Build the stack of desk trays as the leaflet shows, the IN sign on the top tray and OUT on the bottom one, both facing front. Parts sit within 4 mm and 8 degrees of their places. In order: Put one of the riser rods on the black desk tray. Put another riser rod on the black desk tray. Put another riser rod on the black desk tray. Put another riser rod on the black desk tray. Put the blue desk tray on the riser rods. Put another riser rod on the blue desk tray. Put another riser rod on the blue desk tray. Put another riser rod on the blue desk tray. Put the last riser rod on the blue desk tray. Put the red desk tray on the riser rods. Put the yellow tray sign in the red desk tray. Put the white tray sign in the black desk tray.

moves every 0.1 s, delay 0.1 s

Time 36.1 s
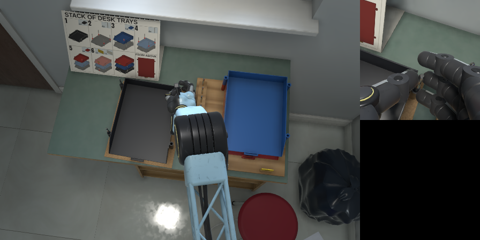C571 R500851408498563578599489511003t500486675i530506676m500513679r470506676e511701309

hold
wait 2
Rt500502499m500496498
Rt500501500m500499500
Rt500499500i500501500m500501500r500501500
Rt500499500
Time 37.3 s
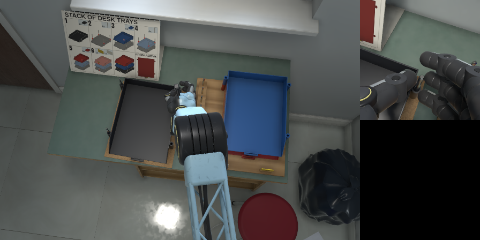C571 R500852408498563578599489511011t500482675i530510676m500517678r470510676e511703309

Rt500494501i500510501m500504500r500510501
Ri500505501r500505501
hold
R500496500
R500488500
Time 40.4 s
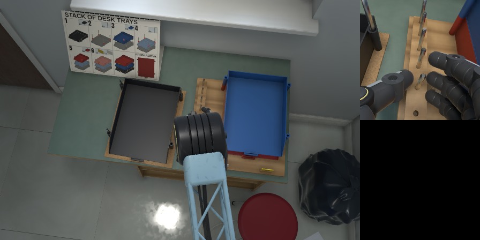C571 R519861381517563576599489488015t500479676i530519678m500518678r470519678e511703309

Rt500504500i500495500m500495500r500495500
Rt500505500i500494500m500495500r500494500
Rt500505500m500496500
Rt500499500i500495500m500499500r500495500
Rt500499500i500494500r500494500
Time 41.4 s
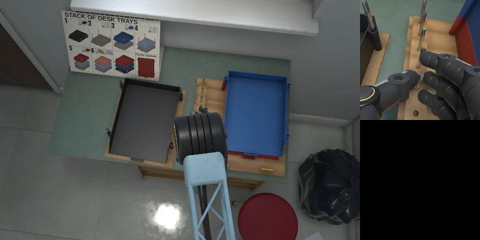C571 R519860381517563576599489488003t500487675i530508677m500514679r470508677e511703309

R500498500m500491497
R500492500
R500484500t500505498
R499477499
R497473497500499500500
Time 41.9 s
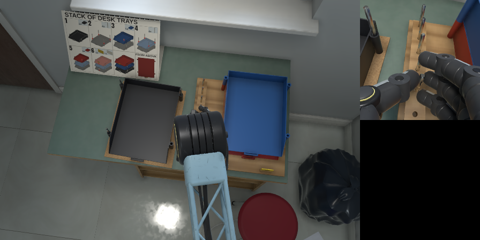C571 R519856381517563576599489488003t500488675i530506676m500514679r470506676e511700309

R490475490500497500500e496474493
R481479481500494500500e494477493
R471483471500490500500e492480493
R466484466500488500500e491479492
R463483463500487500500
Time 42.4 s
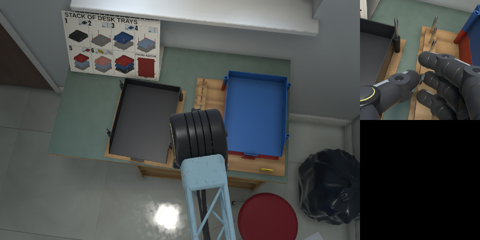C571 R510845372509563577599489498003t500488675i530506676m500514679r470506676e509688305

R463483464500487500500
R466485467500488500500
R472488472500490501500
R479491480500493501500
R487494487500495500500t500504499m500490496
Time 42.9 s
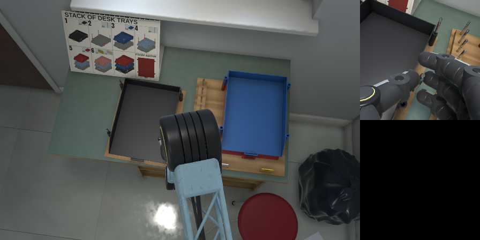C571 R493837356493563577598489518003t500488675i530506676m500514679r470506676e505679301

R494497494500497500500
R498499498
Re497500500
hold
hold
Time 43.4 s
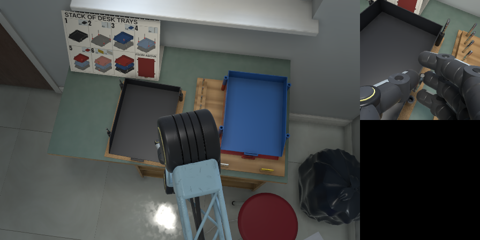C571 R490836353491563577597489521003t500487675i530506676m500514679r470506676e503678300

R500506498
R500513495
R499518493
R499520494
R500518496
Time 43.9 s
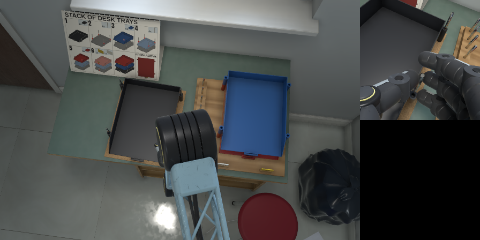C571 R490842352491563577597489521003t500487675i530506676m500514679r470506676e502682302

R500517497
R500514498
R500514499
R500513500
R500512500e496512502
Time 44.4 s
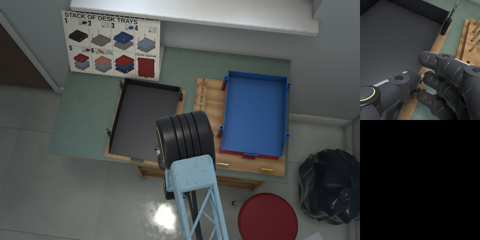C571 R490850351491563577597489521003t500487675i530506676m500514679r470506676e502691305

R500507499
hold
hold
hold
Rt500504499m500492497
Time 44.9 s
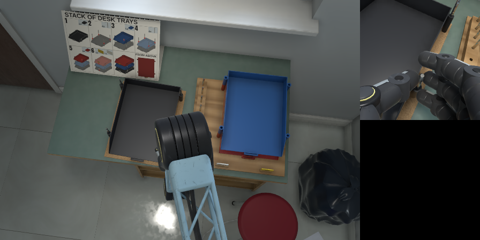C571 R490852350491563577597489521003t500487676i530506676m500513679r470506676e501694305

Rt500501500m500497499
Rt500499500m500501500
Ri500501500r500501500
Rt500499500i500502500m500501500r500502500
Rt500499500
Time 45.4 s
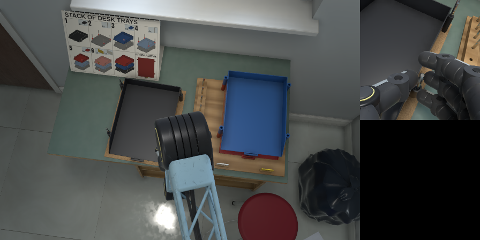C571 R490852350491563577597489521006t500486676i530507676m500515679r470507676e501694305

Rt500497499i500504500m500503499r500504500
Rt500493500i500509501m500505499r500509501
Rt500490500i500512501m500508499r500512501
Rt500492500i500511501m500506499r500511501
Ri500507501m500503500r500507501
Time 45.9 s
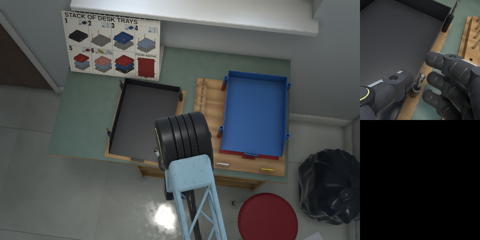C571 R490852350491563577597489521019t500478676i530517677m500521678r470517677e501694305

Rt500498500
R500498500t500498500i500503501m500501500r500503501
R500491500t500498500i500503500m500502500r500503500
R502482501
R508469503500501500500m500501500
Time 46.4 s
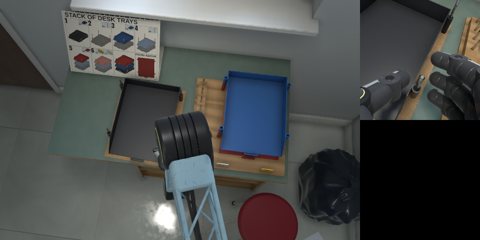C571 R490850351491563577597489521026t500474676i530523678m500524678r470523678e501693305

R518463505500502501500
R534470510500503501500e525470494
R549484514500504501500e533483499
R555493517500504502500e539492502
R557495517500504502500e542496502
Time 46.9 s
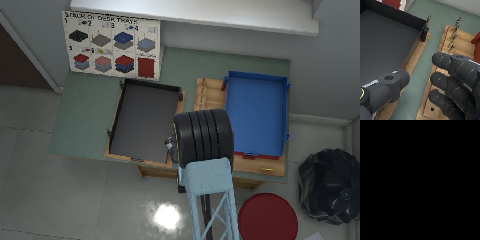C571 R505837355494563577598490516027t500474676i530524678m500525678r470524678e511679302

R557495516500504501500e541495500
R557496516499504501500e541497499
R556497517499505502500e540497498
R557498517500505502500e539499498
R557499516500505502500e539501497
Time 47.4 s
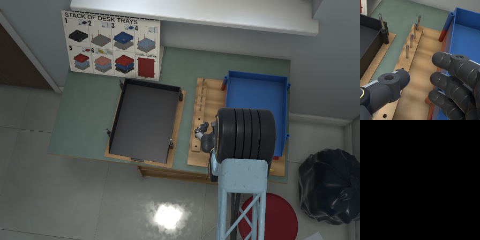C571 R534835364498563577599493508027t500474676i530524678m500524678r470524678e532676302

R557499516500504501500e538502496
R557499516500504501500e537502495
R557499516500505502500e537503494
R557499516500505502500
R556499516500505501500
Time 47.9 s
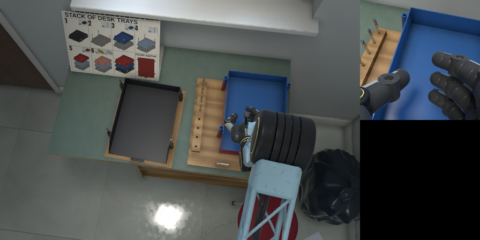C571 R564835372502563577600496500027t500474676i530524678m500525678r470524678e551678300

R556499516499504501500
R556499517499504501500e532506492
R557499516500505502500e531508492
R556500516500505502500
R554500515500505501500
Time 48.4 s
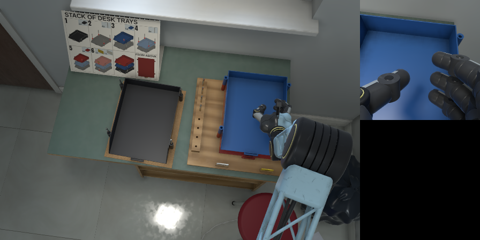C571 R593835381507564576600499492027t500474676i530524678m500525678r470524678e569681296

R548500514500504501500
R532504509
R518507505
R507506502500501500500
hold
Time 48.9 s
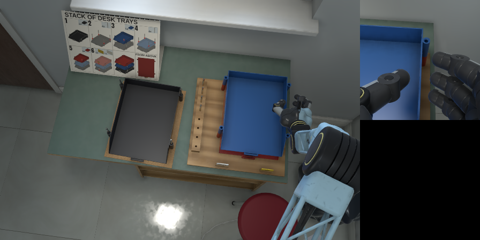C571 R611837386509564576599500488027t500474676i530524678m500525678r470524678e582686292

hold
hold
hold
R500506499
R499512499
R499521498e498518507
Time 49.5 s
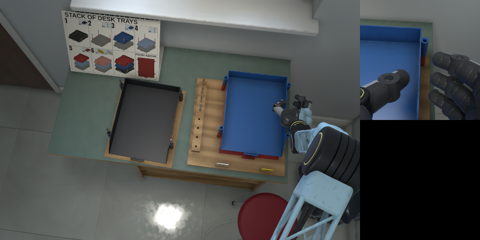C571 R611838386510564576599500487027t500474676i530524678m500525678r470524678e583688292

R500525499e498523508
R500528498
R500526499
R499522498
R499515499
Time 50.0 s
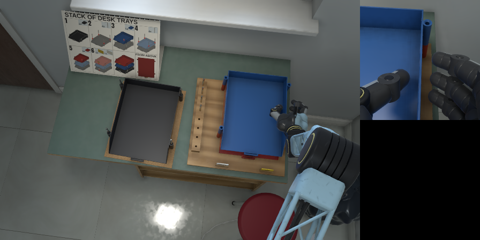C571 R611850385510565576599500487027t500474676i530524678m500525678r470524678e583699295

R500507499
R500502500
hold
Rt500503500i500498500m500496500r500498500
Rt500505500i500496500m500495500r500496500
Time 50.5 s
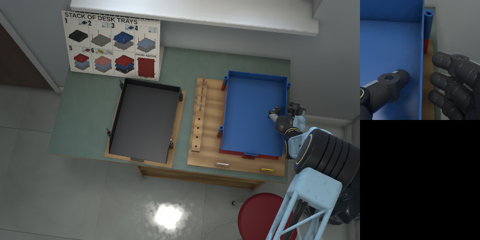C571 R610854385510564576599500487027t500474676i530524678m500524678r470524678e583702296

Rm500495500
Rt500505500i500496500m500495500r500496500
Rt500504500i500496500m500495500r500496500
Rt500504500i500496500m500495500r500496500
Rt500504500i500496500m500495500r500496500
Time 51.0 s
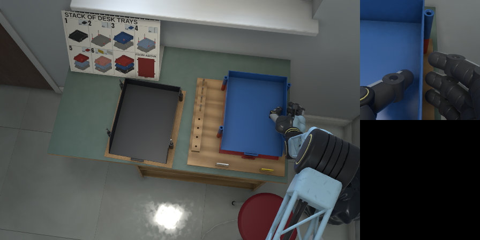C571 R610854385510564576599500487013t500480676i530519678m500517678r470519678e583702296

Rt500504500i500496500m500495500r500496500
Rt500504500i500496500m500495500r500496500
Rt500504500i500496500m500495500r500496500
Rt500504500i500496500m500499499r500496500
Rt500504500i500496500m500500499r500496500
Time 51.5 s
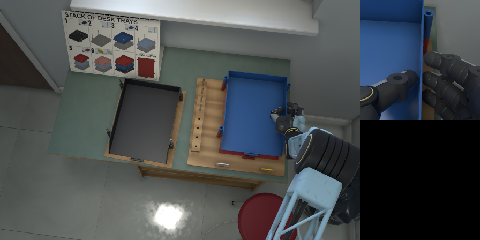C571 R611854385510564576599500487002t500486676i530513678m500511679r470513678e583702296

Rt500504500i500496500r500496500
Rt500500499i500501500m500499500r500501500
Rt500506497i500497498m500495498r500497498
Rt500514494i500493497m500491497r500493497
Rt500518491i500490496m500489496r500490496
hold
R500499499500499501500i500490496m500489496r500490496
R501498499501497504500
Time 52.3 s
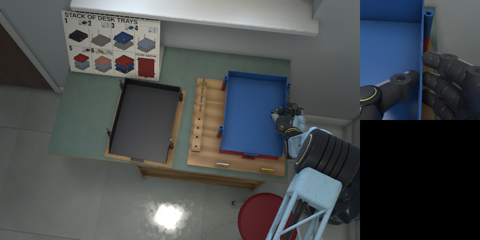C571 R610855385510564576599500487000t500490675i530511677m500510678r470511677e583702296

R502497500501495507500
R503496500500493510500m500490496
R503495500500492512500e540505475
R503494500501492512500e535507477
R503494500501491513500i500493497e532510478
